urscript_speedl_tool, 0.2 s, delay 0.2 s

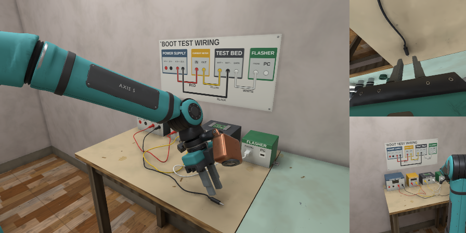R 102 390 497, 36 88 -31, 66 0 75, 26. Camera 439, -1 33 95, 100 3 0

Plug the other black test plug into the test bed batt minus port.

speedl(in_tool([0.040, 0.000, 0.074, 0.00, 0.00, 0.00]), a=5)
rq_move(196)
